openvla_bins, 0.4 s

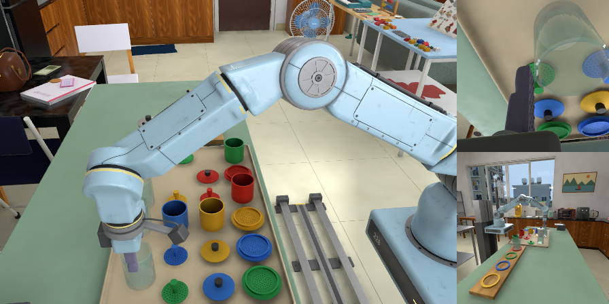R -171 200 652, 0 84 54, -9 -54 84, 72. Base. Camera 1428, 0 -84 -54

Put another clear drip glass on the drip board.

128 136 133 128 128 128 255 128 128 128
